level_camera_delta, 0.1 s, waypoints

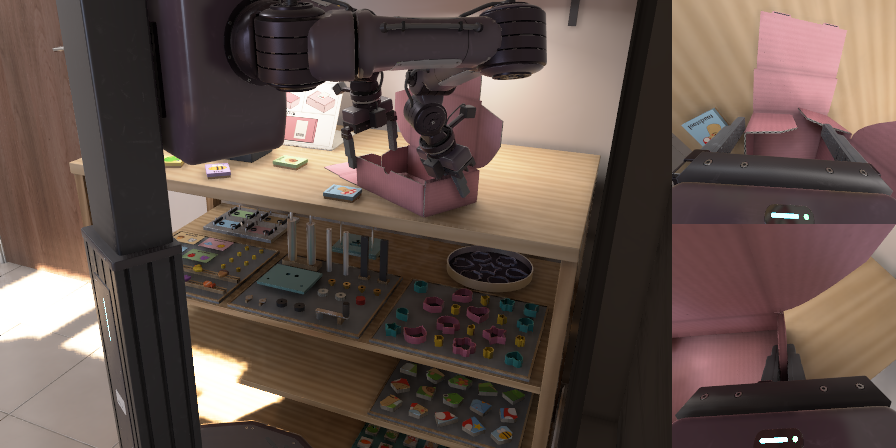R 260 466 1241, 44 84 30, 57 -1 -82, 8. L 85 437 1396, 14 98 11, 80 -17 58, 110. Base. Camera 506, 0 40 92, 100 0 0

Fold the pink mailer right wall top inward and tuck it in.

R499500502500500500492 L500501500500501501500 B500500500
